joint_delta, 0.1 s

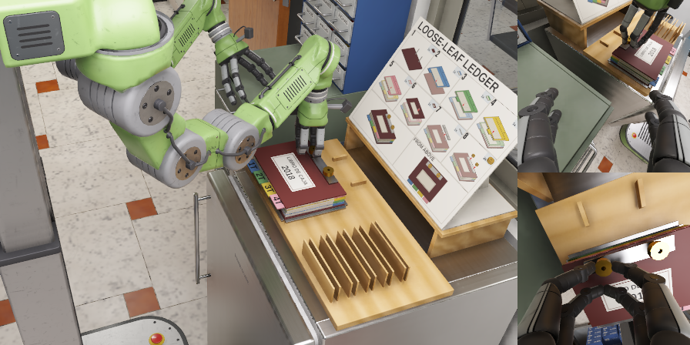R joints -30 23 32 52 51 -136 -173, 539 66 83, 0 0 -100, -28 -96 0, 19, tips 18 -17 146, 18 18 146, -18 5 142, -18 -6 142. L joints 39 -5 40 75 108 -146 77, 489 300 120, 35 -63 -69, -81 -58 12, 126, tips 18 74 147, 18 -74 147, -18 -74 147, -18 74 147. Torso joints 768. Base. Camera -52 -977 1015, 31 69 -65, 93 -37 5

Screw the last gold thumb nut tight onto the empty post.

R499505504484493510564485t500522490i500469485m500484491r500516491 B500500500
